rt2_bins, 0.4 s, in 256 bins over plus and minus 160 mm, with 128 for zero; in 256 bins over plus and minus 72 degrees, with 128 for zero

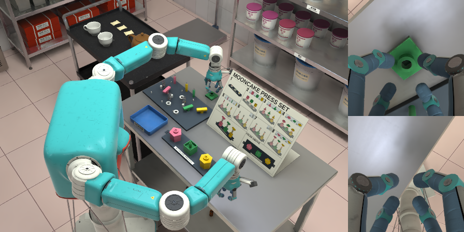R 547 -205 103, -1 0 -100, -93 -36 1, 27, tips 0 -20 123, 20 0 123, 0 20 123, -20 0 123. L 569 471 55, 0 -1 -100, 71 -70 1, 39, tips 0 26 123, 26 0 123, 0 -26 123, -26 0 123. Base. Camera 319 -1009 1339, 2 71 -71, 100 -4 -1

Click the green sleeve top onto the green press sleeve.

0 128 128 128 128 128 128 201 128 128 128 128 128 128 128 128 128 128 128 128 125 127 110 128 128 128 196 128 125 128 125 128 127 128 131 128 131 128 128 128 128 128
